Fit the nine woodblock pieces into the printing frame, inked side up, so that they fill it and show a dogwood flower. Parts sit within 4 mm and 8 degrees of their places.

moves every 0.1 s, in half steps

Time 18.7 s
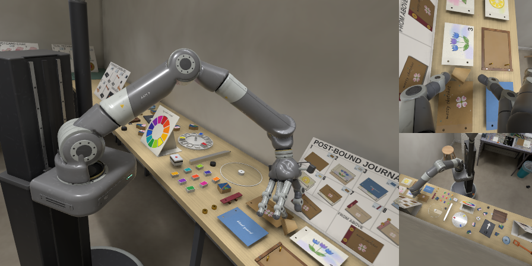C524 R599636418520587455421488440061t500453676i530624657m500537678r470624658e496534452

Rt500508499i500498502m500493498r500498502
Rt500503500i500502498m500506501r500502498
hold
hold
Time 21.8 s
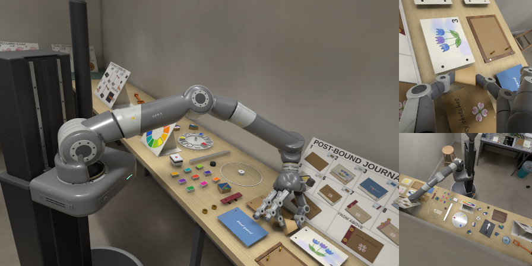C524 R602650418499580439405480475042t500465676i530618662m500531678r470618663e509564457

Rt500505499i500492506m500493499r500493505
Rt500506499i500492506m500492498r500494505
R500498500t500507498i500492505m500490497r500492505
R499494502i500492505m500489497r500492505
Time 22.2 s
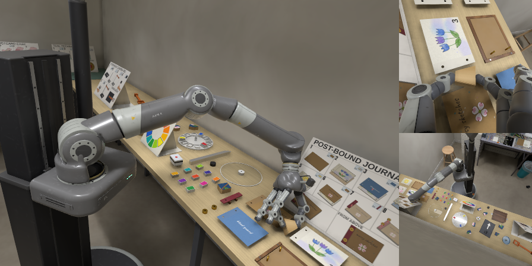C524 R602650418499580439405480475041t500466676i530608669m500531678r470609669e509564457

R497486501t500508498i500492505m500488497r500493504
R495478503i500492505r500493504
R489472503i500493504r500493504
R477466507502500501500
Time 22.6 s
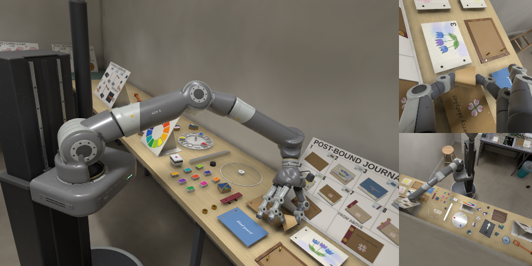C524 R601645419499580440405480475041t500466675i530600675m500531678r470601674e508560458

R465460512504500501500r500495502e474444504
R453462517510502503500
R443466520518502503500
R439472521525502506500i500498500r500497501
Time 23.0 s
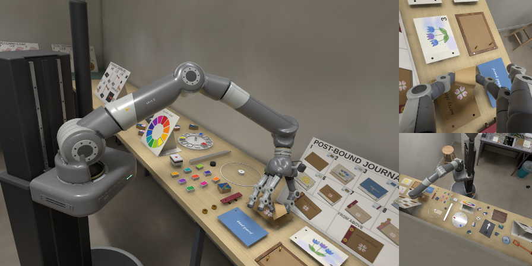C524 R591638423498584446405481474041t500466675i530599675m500531678r470597675e500545458

R438476516529504507500
R441484515536504507500
R443486516537504507500i500498501
R443488516541504509500
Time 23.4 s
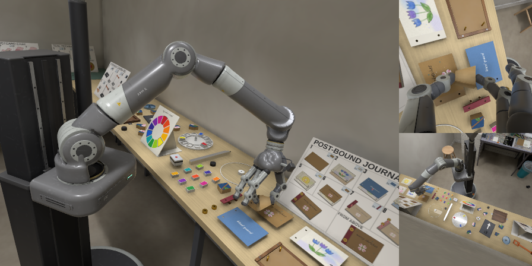C524 R576634428493596472406485471041t500466675i530596676m500531678r470595676e492529450

R445490514543504509500
R446492513543504509500
R448494513543504511500
R448496513545504512500
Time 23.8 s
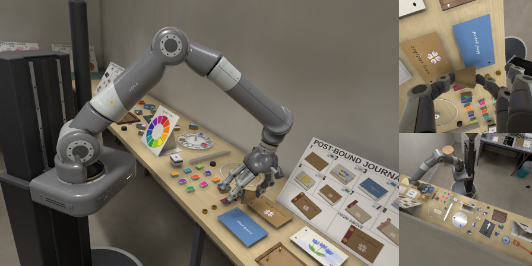C524 R564633432486599503406488469041t500466675i530595676m500531678r470595676e487519437

R450500514545504510500
R448500513545506510500
R448500513545504510500
R448504513543504509500
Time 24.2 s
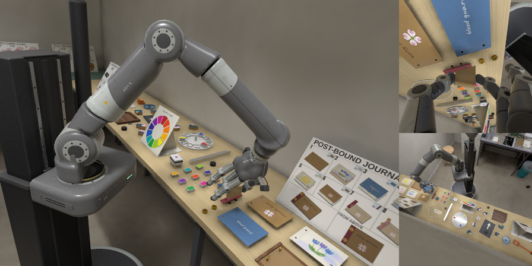C524 R554633435481593531405492468041t500466675i530595676m500531678r470595676e484515426

R445506514543504511500
R443508516543504511500
R443510516541504509500
R440514517537502507500
